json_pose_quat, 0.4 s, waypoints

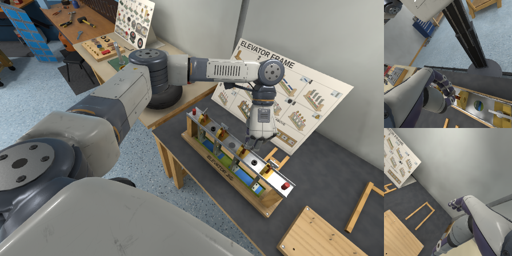R 392 -472 555, 0 0 -100, 100 0 0, 96, tips 15 -12 123, 21 106 124, 4 106 125, -13 107 122, -28 104 102. L 471 54 229, 0 -1 -100, 86 51 -1, 5, tips 16 -36 123, 24 -58 125, 6 -54 123, -10 -41 57, -22 -40 52. Base. Camera 113 40 700, 51 34 -79, 56 -83 0
{"right": {"position": [0.392, -0.472, 0.555], "rotation": [0.001, -0.708, -0.707, 0.000], "gripper": 0.096, "thumb": [0.015, -0.012, 0.123], "index": [0.021, 0.106, 0.124], "middle": [0.004, 0.106, 0.125], "ring": [-0.013, 0.107, 0.122], "little": [-0.028, 0.104, 0.102]}, "left": {"position": [0.471, 0.054, 0.229], "rotation": [0.000, -0.494, -0.869, 0.004], "gripper": 0.005, "thumb": [0.016, -0.036, 0.123], "index": [0.024, -0.058, 0.125], "middle": [0.006, -0.054, 0.123], "ring": [-0.010, -0.041, 0.057], "little": [-0.022, -0.040, 0.052]}, "base": [0.000, 0.000, 0.000]}

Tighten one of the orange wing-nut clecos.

{"right": {"position": [0.392, -0.470, 0.556], "rotation": [0.000, -0.707, -0.707, 0.000]}, "left": {"position": [0.470, 0.056, 0.229], "rotation": [0.001, -0.496, -0.868, -0.002], "gripper": 0.022, "thumb": [0.015, -0.028, 0.125], "index": [0.024, -0.066, 0.125], "middle": [0.006, -0.065, 0.125], "ring": [-0.010, -0.040, 0.063], "little": [-0.021, -0.039, 0.058]}}
